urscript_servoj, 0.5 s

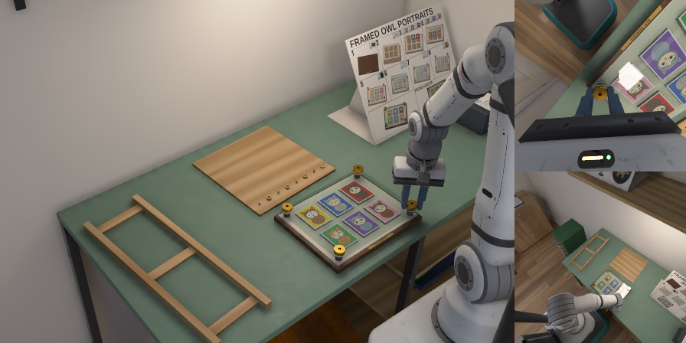R joints 24 8 139 0 33 -163, 358 -132 53, 0 0 -100, 65 76 0, 25. Torso joints 508. Base. Camera -319 810 1032, 63 -46 -63, -58 -81 0
servoj([0.4161, 0.1448, 2.4286, 0.0008, 0.5698, -2.8493])
rq_move(198)
set_torso([0.508])
set_base([0.000, 0.000, 0.0000])

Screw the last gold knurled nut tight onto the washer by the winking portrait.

servoj([0.4164, 0.1447, 2.4302, 0.0030, 0.5665, -1.6814])
rq_move(226)
